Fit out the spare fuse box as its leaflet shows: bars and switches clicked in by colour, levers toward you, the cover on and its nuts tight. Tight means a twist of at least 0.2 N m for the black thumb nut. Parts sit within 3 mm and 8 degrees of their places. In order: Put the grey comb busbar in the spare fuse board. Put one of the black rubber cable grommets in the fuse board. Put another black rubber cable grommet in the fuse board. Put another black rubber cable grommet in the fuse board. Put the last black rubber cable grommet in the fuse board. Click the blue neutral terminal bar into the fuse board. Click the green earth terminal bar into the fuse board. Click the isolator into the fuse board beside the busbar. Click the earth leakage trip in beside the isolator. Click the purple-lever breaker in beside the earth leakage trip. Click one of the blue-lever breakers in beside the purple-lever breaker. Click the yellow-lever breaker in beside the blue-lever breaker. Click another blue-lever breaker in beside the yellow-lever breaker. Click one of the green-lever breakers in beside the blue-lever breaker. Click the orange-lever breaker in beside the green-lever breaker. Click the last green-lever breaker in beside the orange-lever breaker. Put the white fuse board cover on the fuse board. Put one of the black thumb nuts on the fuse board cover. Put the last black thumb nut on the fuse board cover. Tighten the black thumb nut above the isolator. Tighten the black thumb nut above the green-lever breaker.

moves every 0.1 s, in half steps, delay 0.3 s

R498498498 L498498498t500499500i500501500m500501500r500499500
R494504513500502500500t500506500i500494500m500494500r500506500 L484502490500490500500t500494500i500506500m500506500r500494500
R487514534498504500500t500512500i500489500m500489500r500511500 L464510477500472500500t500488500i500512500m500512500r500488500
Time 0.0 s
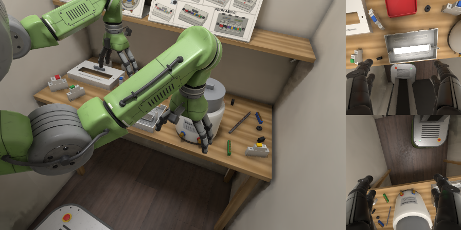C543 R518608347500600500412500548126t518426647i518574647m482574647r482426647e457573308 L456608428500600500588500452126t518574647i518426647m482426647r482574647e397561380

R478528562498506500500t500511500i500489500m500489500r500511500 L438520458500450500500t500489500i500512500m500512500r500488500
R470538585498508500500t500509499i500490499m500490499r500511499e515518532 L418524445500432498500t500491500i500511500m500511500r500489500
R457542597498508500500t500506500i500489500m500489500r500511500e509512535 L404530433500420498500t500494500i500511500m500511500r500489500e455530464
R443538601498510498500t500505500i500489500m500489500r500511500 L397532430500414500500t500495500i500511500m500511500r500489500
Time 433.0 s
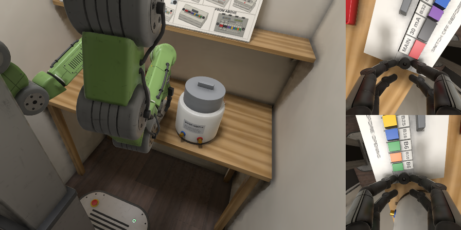C543 R499646413500600500545500589026t518479646i518521646m482521646r482479646e485600339 L435645436500600500504500400027t519522647i518479647m482479647r482521647e396605374

Lm500505500r500495500
Li500506500m500505500r500494500
Ri500498500 Li500501500m500505500r500494500
Lm500505500r500494500
Li500500499m500505500r500494500
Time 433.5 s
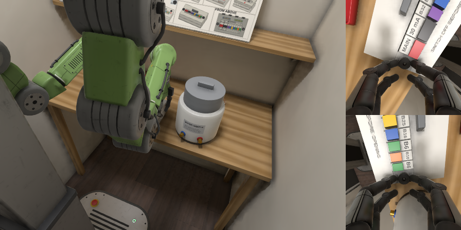C543 R499646413500600500545500589026t518479646i518521646m482521646r482479646e485600339 L435645436500600500504500400023t518522647i518483647m482484647r482516647e396605374

Lm500506500r500494500
Lm500506500r500494500
Lm500506500
Lt501494498i500509497m500508496r500492496
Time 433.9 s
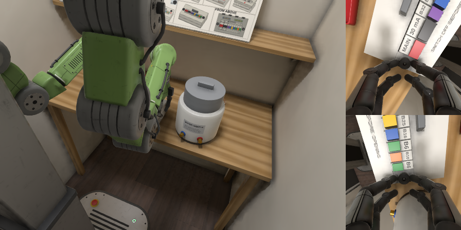C543 R499645413500600500545500589026t518479646i518521647m482521646r482479646e485600339 L435645436500600500504500400023t518522647i518483647m482490647r482509647e396605374

Lt501482493i500526488m500523486r500476485
Lt500472487i500539477m500535474r500464473
Lt500470484i500541473m500538470r500462469
Li500541473m500538471r500462470
L500498498t500470485r500462471
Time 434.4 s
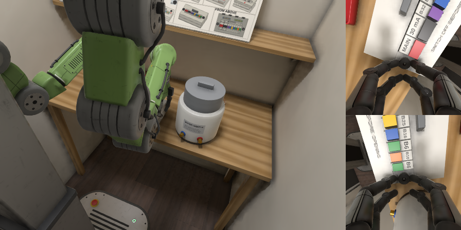C543 R499645413500600500545500589026t518479646i518521647m482521646r482479646e485600339 L435645436500600500504500400018t519519646i518485646m482495645r482504645e396605374

hold
Lt499471485
hold
Ri500498499
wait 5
L500496498
hold
hold
L498496500500516500500
L499496504500532500500
L501498504500540500500
L499498504500540500500i501541473
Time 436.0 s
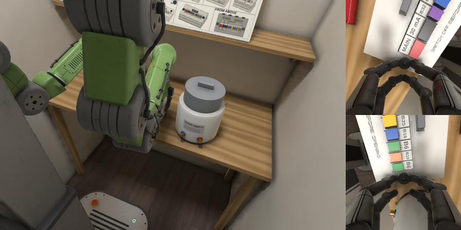C543 R499646413500600500545500589026t518479646i518521646m482521646r482479646e485600339 L435645436500600500503500400017t519519646i518485646m482495645r482504645e396605374

L497498505500540500500i501541473
L495498505500538500500i502540474
L493498505500524500500i502540474
L492498503502510500500i502540474
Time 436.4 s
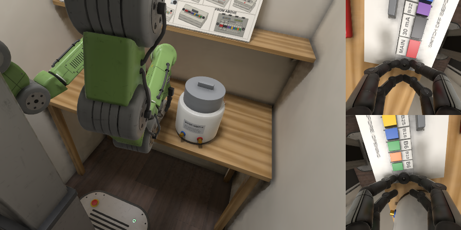C543 R499646413500600500545500589026t518479646i518521646m482521646r482479646e485600339 L436645437500600500477500403016t519519645i518486646m482495645r482504645e396605375

Li502540474
Li502539474
L496500499500500500500i502539474
Li502539474
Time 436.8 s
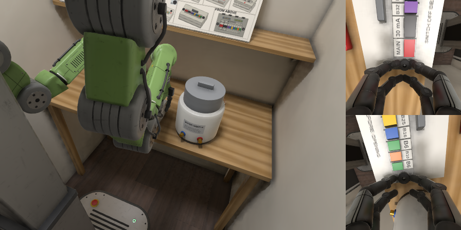C543 R499646413500600500545500589026t518479646i518521646m482521646r482479646e485600339 L436645438500600500463500407016t520518645i518487646m482495645r482504645e397605375

L496498499i503539474
Li503539474
L498498498500500500500i503539474
Li503539474
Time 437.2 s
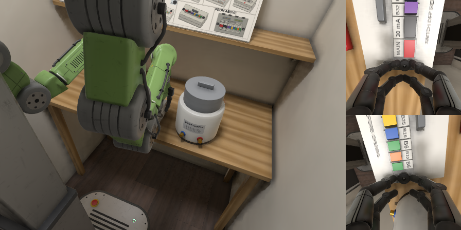C543 R499646413500600500545500589026t518479646i518521646m482521646r482479646e485600339 L436645438500600500464500407015t520518645i518487646m482495645r482504645e397605375

Lm500537472r500463471
Ri500498500 Lm500536472r500464471
L498498498500500500500m500535472
Lr500465471
Lm500534472r500466471
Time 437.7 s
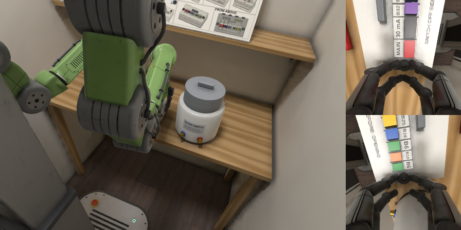C543 R499646413500600500545500589026t518479646i518521647m482521646r482479646e485600339 L437645437500600500465500406015t519518645i518487645m482495645r482504645e397605375

Lm500533472
Lm500532473r500467472
Lt499484493i500524488m500517488r500483487
Lt500498499i500503499m500497500r500504500
Lt500501500i500499500m500493502r500508502
Lt500501500i500499500m500492502r500508502
Lt500501500i500499500
L500500498t500502500i500499500
